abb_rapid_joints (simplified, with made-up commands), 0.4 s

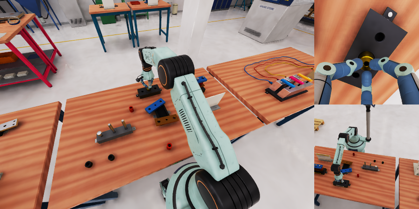R joints -2 54 54 0 67 3, 664 25 75, 1 0 -100, 100 -1 1, 14, tips 0 -16 145, 12 7 144, -13 8 144. Torso joints 312. Base. Head -20 52. Camera 40 184 658, 58 -21 -78, -35 -94 0
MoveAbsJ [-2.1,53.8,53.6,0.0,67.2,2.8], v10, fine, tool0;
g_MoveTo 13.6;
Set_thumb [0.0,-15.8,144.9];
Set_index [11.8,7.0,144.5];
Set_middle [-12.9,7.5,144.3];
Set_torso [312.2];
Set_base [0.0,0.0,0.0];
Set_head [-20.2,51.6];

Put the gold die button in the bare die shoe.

MoveAbsJ [-2.1,53.8,53.7,0.0,67.1,2.8], v10, fine, tool0;
g_MoveTo 7.7;
Set_thumb [0.0,-11.3,146.7];
Set_index [9.5,4.8,146.7];
Set_middle [-10.9,6.8,146.6];
Set_base [0.0,0.1,0.0];
